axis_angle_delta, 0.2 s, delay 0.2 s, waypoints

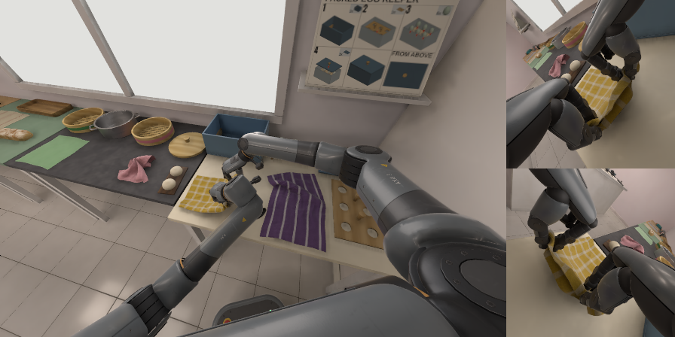R 600 -24 865, -1 2 -100, 5 100 2, 1, tips 17 31 124, 24 48 124, 6 48 125, -14 42 57. L 505 18 866, 1 1 -100, -78 -62 -1, 0, tips 17 -27 123, 23 -43 122, 6 -43 123, -14 -43 56. Base. Camera 127 -16 1458, 66 -14 -74, -20 -98 0

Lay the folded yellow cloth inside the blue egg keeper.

right position: 0.2 0.0 3.6; rotation: -0.75 -0.47 0.46 0.3; gripper: 0.0; thumb: 0.1 1.7 -0.5; index: -0.1 -0.7 -0.2; middle: 0.0 -0.6 -0.3; ring: 0.0 -0.1 0.0
left position: 0.3 0.4 3.7; rotation: 0.42 0.77 0.48 0.3; thumb: 0.1 -0.8 -0.2; index: 0.0 0.2 -0.1; middle: 0.0 0.2 -0.1; ring: 0.0 0.1 0.1
base: 0.0 0.0 0.0
